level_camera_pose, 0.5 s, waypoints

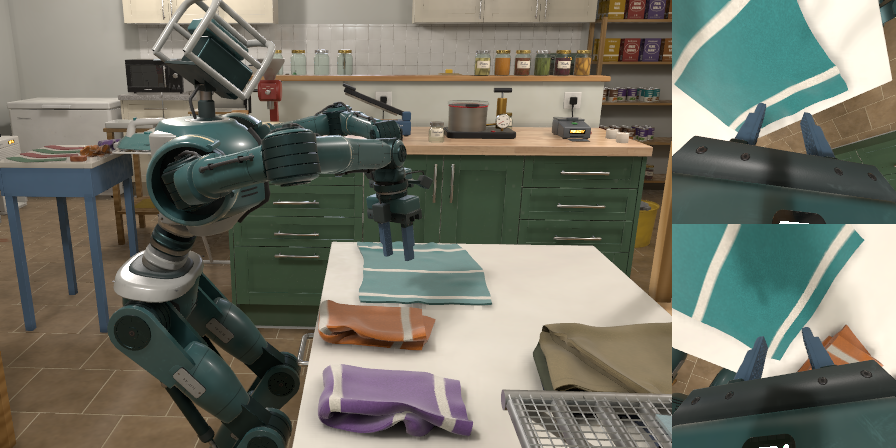R 130 414 1210, 13 99 -1, 66 -10 -75, 50. L 149 414 1503, 13 99 0, -65 9 75, 50. Base. Camera 1312, 0 28 96, 100 0 0
R532603552513599499566490425050 L537604626513599500435509575050 B500500500

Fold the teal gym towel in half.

R544602556503600500597497476050 L548602623503600501403503525050
